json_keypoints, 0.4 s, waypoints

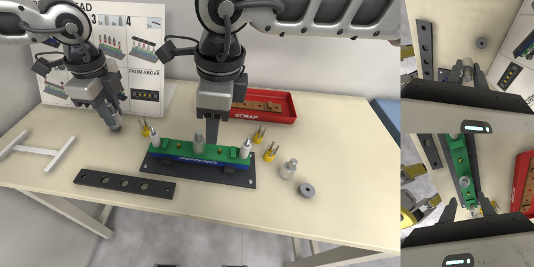R 361 -20 990, 1 0 -100, 99 -14 1, 50. L 438 219 942, 0 0 -100, 99 -14 0, 27. Base. Head 1 49. Camera 118 2 1250, 65 1 -76, 1 -100 0
{"right": {"points": [360.2, -20.8, 1109.5, 326.7, -15.5, 989.2, 395.8, -25.4, 989.8]}, "left": {"points": [437.9, 219.1, 1061.9, 461.5, 215.4, 942.0, 415.1, 222.1, 941.8]}, "base": [0.0, 0.0, 0.000], "head": [0.014, 0.857]}

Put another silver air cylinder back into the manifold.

{"right": {"points": [342.2, -138.7, 1077.4, 308.3, -133.5, 957.2, 377.4, -143.5, 957.6]}, "left": {"points": [424.0, 106.0, 1088.6, 442.7, 103.1, 968.7, 406.2, 108.3, 968.6]}}
